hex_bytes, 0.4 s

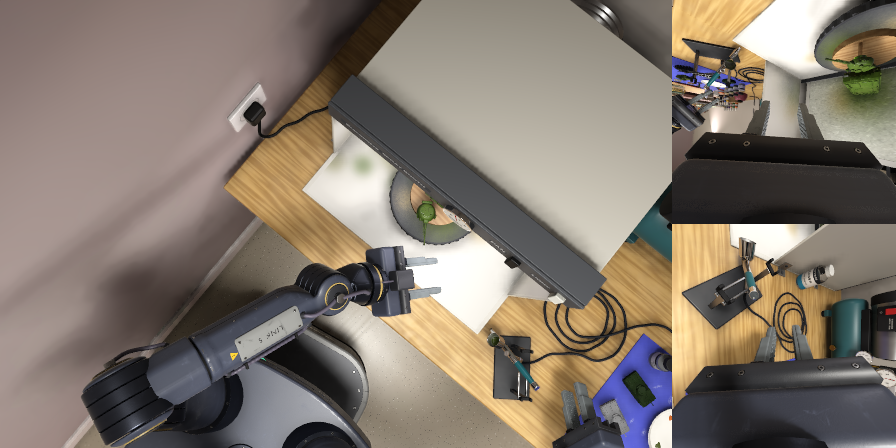R 422 1074 -217, 6 65 75, 42 -70 57, 23. L 160 1025 -6, 82 56 9, -11 1 99, 40. Camera 1190, 0 100 8, 100 0 0

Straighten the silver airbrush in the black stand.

99081F7A2A2157D901CAA8313DA9CA91077B8ABBE2
